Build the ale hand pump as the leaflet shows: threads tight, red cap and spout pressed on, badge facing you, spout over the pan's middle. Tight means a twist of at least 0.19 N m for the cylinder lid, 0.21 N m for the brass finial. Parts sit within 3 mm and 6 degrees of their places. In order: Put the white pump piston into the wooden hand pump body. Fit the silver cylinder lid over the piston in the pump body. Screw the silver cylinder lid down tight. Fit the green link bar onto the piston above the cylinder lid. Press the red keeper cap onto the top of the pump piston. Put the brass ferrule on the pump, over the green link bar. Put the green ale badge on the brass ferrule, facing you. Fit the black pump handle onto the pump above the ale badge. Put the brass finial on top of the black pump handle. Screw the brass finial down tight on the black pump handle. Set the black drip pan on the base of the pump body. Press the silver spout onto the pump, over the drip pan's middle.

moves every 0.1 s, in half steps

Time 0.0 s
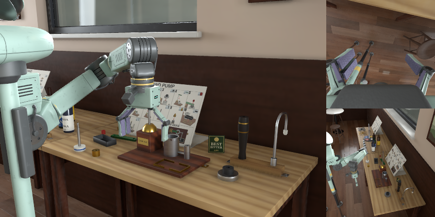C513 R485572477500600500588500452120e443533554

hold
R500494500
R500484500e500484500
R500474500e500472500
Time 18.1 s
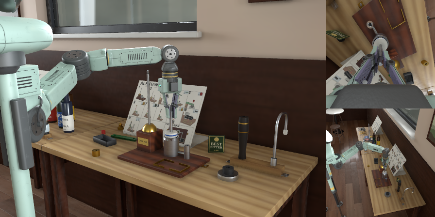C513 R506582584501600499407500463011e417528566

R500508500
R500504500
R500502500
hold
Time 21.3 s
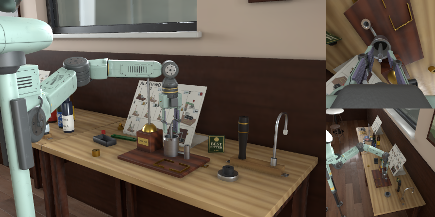C513 R506596584501600499407501463036e416535569

R503462492500498500500
R504466482500498500530
R507480466500496500500
R512496453500492500500
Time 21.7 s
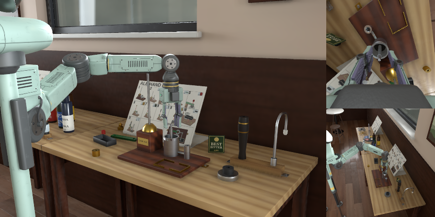C513 R507590579501600500408501461045e416531568

R516518437500490500500
R519536423500488502500
R519548417500488502500
R519548419500488500500
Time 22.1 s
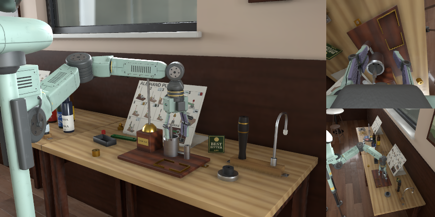C513 R511598563500600500412500453066e420531567

R516542433500488500500
R513534445500490500500
R509524463e514514499
R506514476498498500500
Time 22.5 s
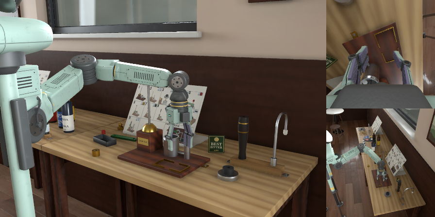C513 R513604553500600500414500448066e424533566

R503506490498498500500
hold
hold
B501499499
B508494491
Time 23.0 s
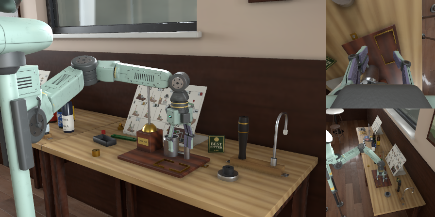C513 R514605552500600500415500448066e425533566

B519485477
B531475463
B538468454
B539468454
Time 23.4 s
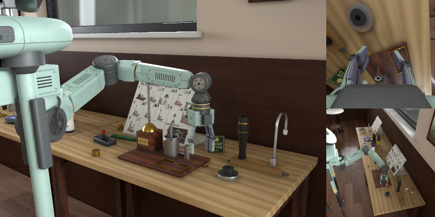C513 R538605543500600500410500456066e450533565

B531474462
B520484476
hold
hold
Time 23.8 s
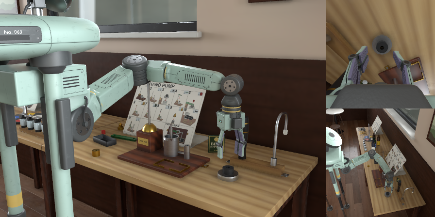C513 R558605534499600500407499463066e472533563

hold
hold
hold
hold
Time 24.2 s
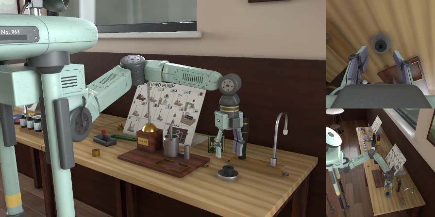C513 R556605534500600500407500463066e471533563

hold
hold
R502500498
hold
R502500498
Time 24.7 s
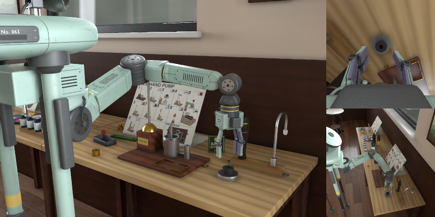C513 R556605534500600500407500463066e471533563

R502500498
R502500498
hold
hold
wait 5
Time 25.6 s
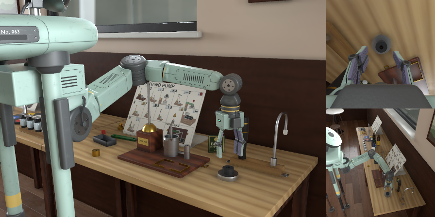C513 R557605533500600500407500463066e472534562

R500506500
R500514498
R500526498
R498534498
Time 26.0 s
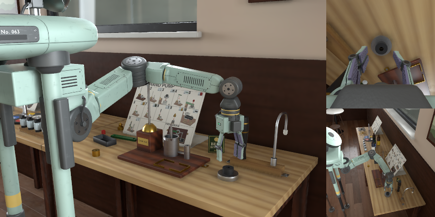C513 R557609533500600500407500463066e472535563

R498542498
R498544498
R500538500
R500528500
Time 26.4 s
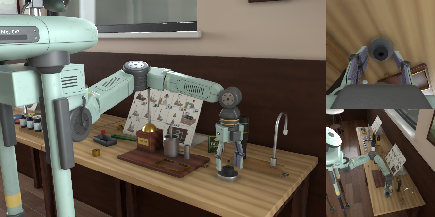C513 R557617533500600500407500463066e473539563

R500520500
R500512500
hold
R500502500
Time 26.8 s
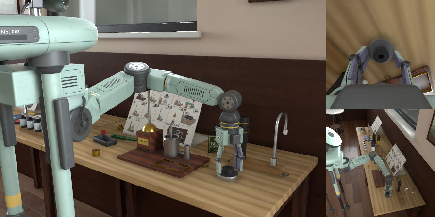C513 R557619533500600500407500463066e473540564

R500500500500500500465
hold
hold
hold
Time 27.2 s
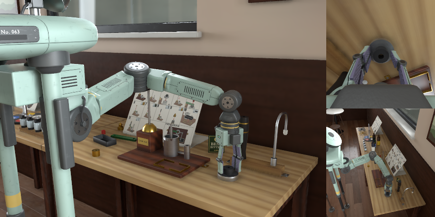C513 R557619533500600500407500463049e473540564

hold
hold
hold
hold
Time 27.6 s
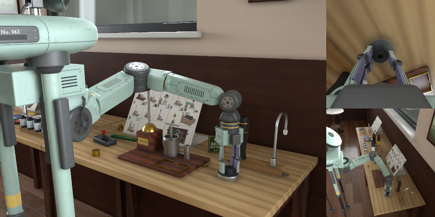C513 R557619533500600500407500463038e473540564

hold
R500500500500500500490
hold
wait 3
R500496500
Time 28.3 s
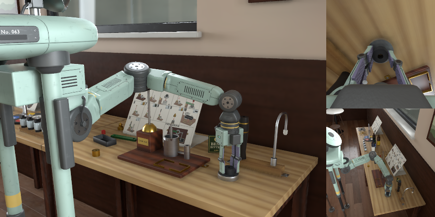C513 R557619533500600500407500463038e473540564

R498490502
R494478505
R489470511500498500500
R480460520500494500500
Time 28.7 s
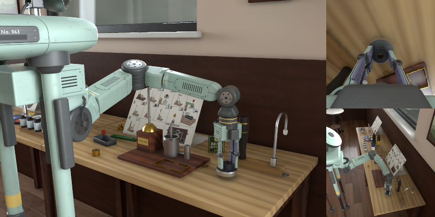C513 R555615535500600500407500462038e471538564

R469452531500490500500
R456444544500488500500
R449444554500486500500e436486525
R442442561500484502500e429500530
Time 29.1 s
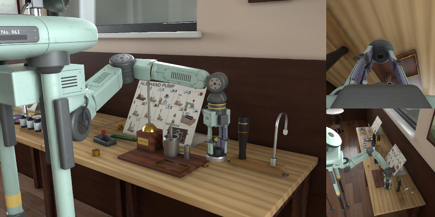C513 R545603544501600500411501454038e460532568

R438444565500484502500e425498526
R436444567500484502500e426504524
R436444567500482502500e428504520
R438444565500482500500
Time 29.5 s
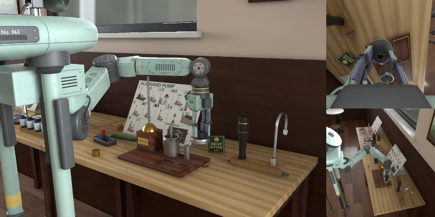C513 R532591558500600500418500443038e444533573

R438444563500484500500
R438442565500484502500
R438444567500482502500
R438446565500482500500
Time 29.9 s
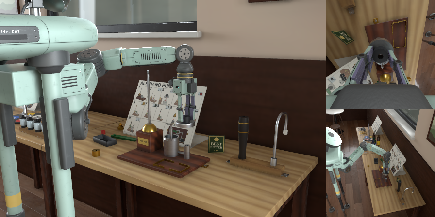C513 R518579572500600499426500433038e430528573

R443456557500484500500
R451474550502484502500
R460492541502484502500
R473506530500488500500
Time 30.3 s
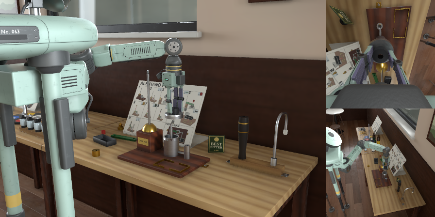C513 R508574582500600500434500425038e420525571

R482514521500490500500
R491520509500492500500
R496520502
R500512500
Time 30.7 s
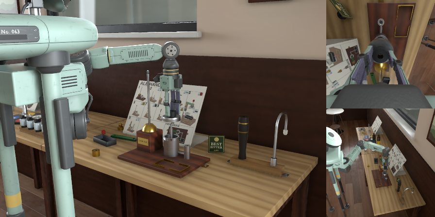C513 R506578584500600500438500422038e417527572

hold
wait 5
R500500500
R498504500
R498506500
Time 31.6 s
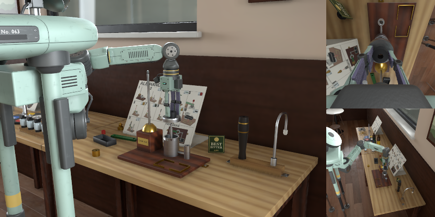C513 R507579584500600500438500422038e417527572

R496508498e498510504
R496510498
R498510500
R500510500
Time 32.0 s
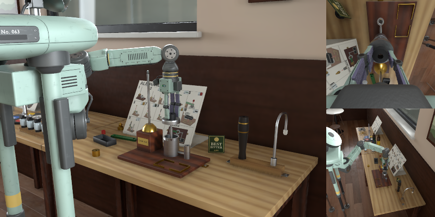C513 R506581584500600500438500422038e417529572

R500510500
R500510500
R500510500
R500512500
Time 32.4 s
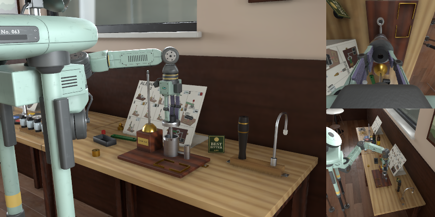C513 R506583584500600500438500422038e416530573

R500512500
R500510500
R498510500
R498510500
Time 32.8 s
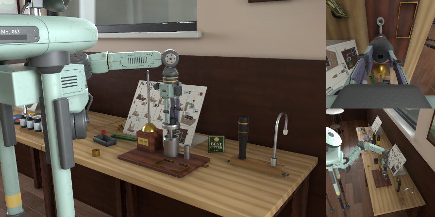C513 R506586584500600500438500422038e416531573

R500510500
R500510500
R500510500
R500510500
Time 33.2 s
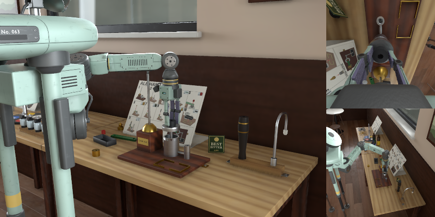C513 R506588584500600500438500422038e416532573

R500510500
R500510500
R500510500
R500510500
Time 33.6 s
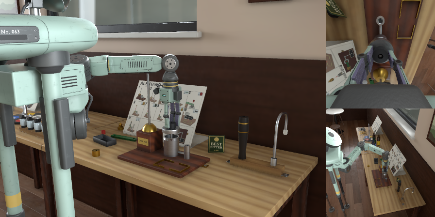C513 R506591584500600500438500422038e416533574

R500510500
R500510500
R500510500
R500510500
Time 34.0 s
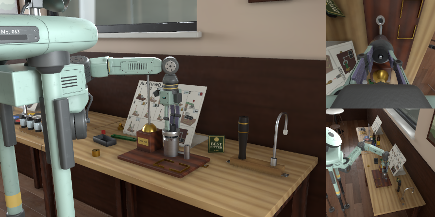C513 R506593584500600500438500422038e416534574

R500512500
R500510500
R500510500
R500510500
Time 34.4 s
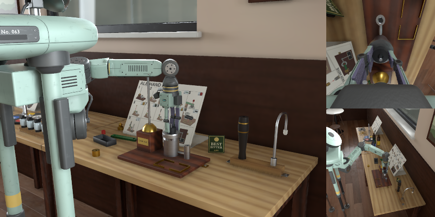C513 R506596584500600500438500422038e416535574

R500512500
R500510498
R500508500
R500500500
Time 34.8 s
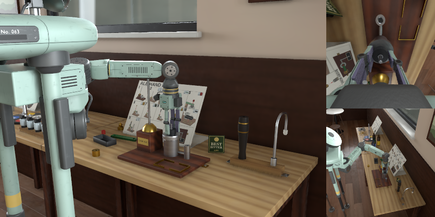C513 R506597584500600500438500422038e416536575

hold
hold
hold
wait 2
R498500500500548500500
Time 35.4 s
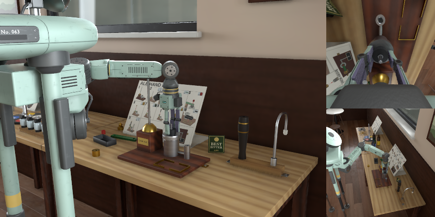C513 R506597584500600500435500424038e416535575

R498500500500596500500
R498500500500616500500
R498500500500616500500
R498500500500616500500
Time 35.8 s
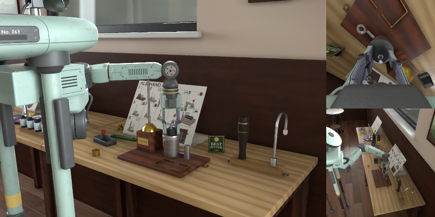C513 R506597584500600500400500498038e416540576

R498500500502618500500
R498500500502616500500
R498500500500616500500
R498500500500618500500e501530506
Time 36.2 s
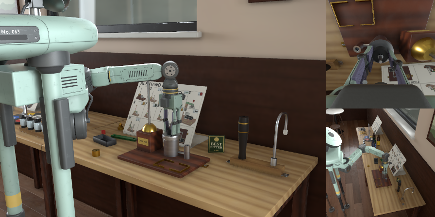C513 R506597584500600500433500575038e416545577

R498500500500618500500
R498500498500618500500
R498500498500616500500
R498500498500616500500
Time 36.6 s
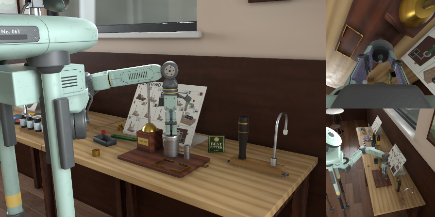C513 R506597584501600500513500599038e416550578

R498500498502616502500
R498500498502618500500
R498500498502618500500e498490498
R498500498502616500500
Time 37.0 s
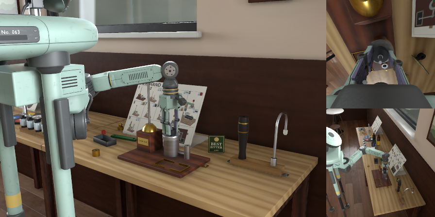C513 R506598584501600500584500554038e417551578

R498500498502618500500
R498500500500618500500
R496500500500618500500
R496500500500618500500e494484497
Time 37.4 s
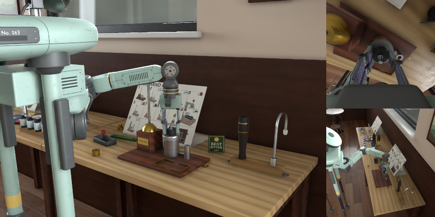C513 R506598584500600500596500472038e417553578

R498500500500618500500e494480497
R498500500500620500500
R498500500500608500500
R496500500500568500500
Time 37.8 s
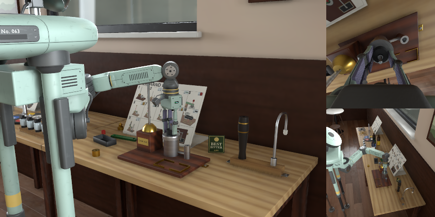C513 R506598584500600500546500411038e417551578

R496500500500526500500
hold
R498500500500500500500
R500498500
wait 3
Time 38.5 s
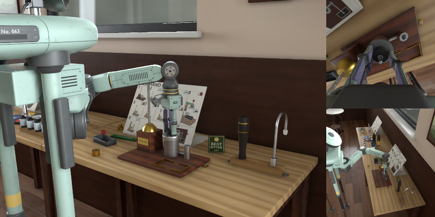C513 R506598584500600500541500409038e417552578

R500500500500500500510
R500500500500500500509
hold
hold
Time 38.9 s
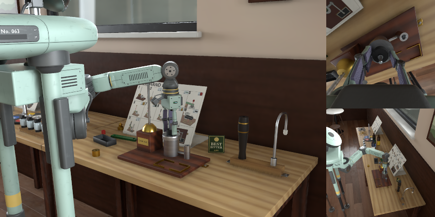C513 R506598584500600500541500409047e417552578

R500500500500496500500
R498500500500462500500
R498502500500418500500
R498502500500394500500
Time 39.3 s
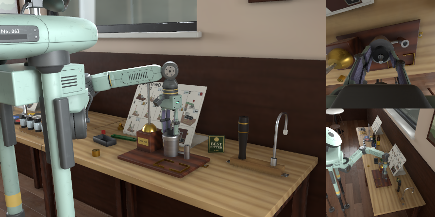C513 R506598584500600500573500432047e417551578

R500500500500388500500
R500500500500388500500
R500500500498388500500
R500500500498388500500
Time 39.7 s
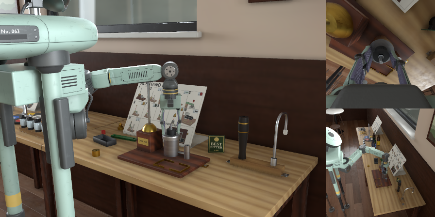C513 R506598584500600500600500507047e416547578

R500500500500388500500
R500498500500386500500
R500500500500388500500
R500500502500388500500
